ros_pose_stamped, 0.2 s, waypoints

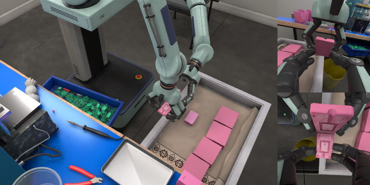R 614 -327 700, -1 0 -100, 100 -4 0, 38, tips 0 -30 158, 15 31 160, -15 30 159. L 614 -254 718, -3 -97 -26, -97 -3 23, 42, tips 0 27 177, 15 -34 180, -15 -42 178. Camera 839 -847 1495, -36 53 -77, 83 56 0
right_pose: {position: {x: 0.6143, y: -0.3273, z: 0.6997}, orientation: {x: -0.720, y: -0.694, z: 0.003, w: 0.001}}
right_gripper: {position: 0.0380}
right_thumb: {thumb_x: 0.0000, thumb_y: -0.0299, thumb_z: 0.1577}
right_index: {index_x: 0.0152, index_y: 0.0309, index_z: 0.1596}
right_middle: {middle_x: -0.0152, middle_y: 0.0302, middle_z: 0.1593}
left_pose: {position: {x: 0.6136, y: -0.2538, z: 0.7184}, orientation: {x: 0.616, y: -0.498, z: 0.368, w: 0.487}}
left_gripper: {position: 0.0424}
left_thumb: {thumb_x: 0.0000, thumb_y: 0.0269, thumb_z: 0.1768}
left_index: {index_x: 0.0152, index_y: -0.0339, index_z: 0.1800}
left_middle: {middle_x: -0.0152, middle_y: -0.0420, middle_z: 0.1783}

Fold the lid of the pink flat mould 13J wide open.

right_pose: {position: {x: 0.6137, y: -0.3283, z: 0.6996}, orientation: {x: -0.719, y: -0.695, z: 0.002, w: 0.000}}
right_gripper: {position: 0.0234}
right_thumb: {thumb_x: 0.0000, thumb_y: -0.0173, thumb_z: 0.1524}
right_index: {index_x: 0.0152, index_y: 0.0196, index_z: 0.1554}
right_middle: {middle_x: -0.0152, middle_y: 0.0183, middle_z: 0.1546}
left_pose: {position: {x: 0.6139, y: -0.2489, z: 0.7102}, orientation: {x: 0.616, y: -0.497, z: 0.368, w: 0.487}}
left_gripper: {position: 0.0275}
left_thumb: {thumb_x: 0.0000, thumb_y: 0.0212, thumb_z: 0.1752}
left_index: {index_x: 0.0152, index_y: -0.0303, index_z: 0.1792}
left_middle: {middle_x: -0.0152, middle_y: -0.0419, middle_z: 0.1784}
